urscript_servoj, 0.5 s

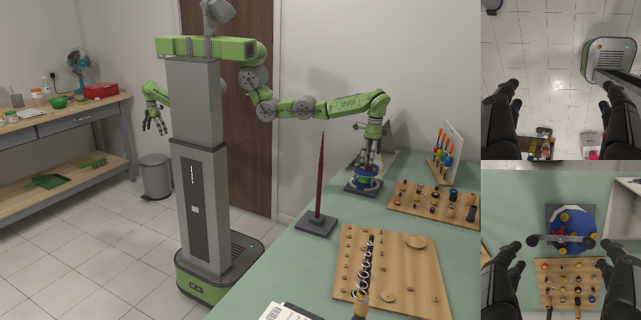R joints 80 28 58 21 52 -137 -30, 179 -743 178, 0 0 -100, 100 5 0, 124, tips 18 -70 147, 18 70 146, -18 69 147, -18 -69 147. L joints 99 -59 95 77 120 147 111, 36 471 124, 0 0 -100, 0 -100 0, 126, tips 18 74 147, 18 -74 147, -18 -74 147, -18 74 147. Torso joints 708. Base. Camera -1313 -1089 820, 75 52 -41, 56 -83 -3
servoj([1.3899, 0.4955, 1.0122, 0.3741, 0.9055, -2.3993, -0.5279]) # right
rq_move(5) # right
set_thumb([0.018, -0.070, 0.147]) # right
set_index([0.018, 0.070, 0.146]) # right
set_middle([-0.018, 0.069, 0.147]) # right
set_ring([-0.018, -0.069, 0.147]) # right
servoj([1.7297, -1.0305, 1.6505, 1.3417, 2.0979, 2.5736, 1.9397]) # left
rq_move(0) # left
set_thumb([0.018, 0.074, 0.147]) # left
set_index([0.018, -0.074, 0.147]) # left
set_middle([-0.018, -0.074, 0.147]) # left
set_ring([-0.018, 0.074, 0.147]) # left
set_torso([0.708])
set_base([0.000, 0.000, 0.0000])

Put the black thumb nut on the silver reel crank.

servoj([1.3974, 0.4315, 1.1826, 0.3212, 0.9909, -2.5101, -0.4835]) # right
rq_move(69) # right
set_thumb([0.018, -0.055, 0.147]) # right
set_index([0.018, 0.050, 0.147]) # right
set_middle([-0.018, 0.051, 0.147]) # right
set_ring([-0.018, -0.049, 0.147]) # right
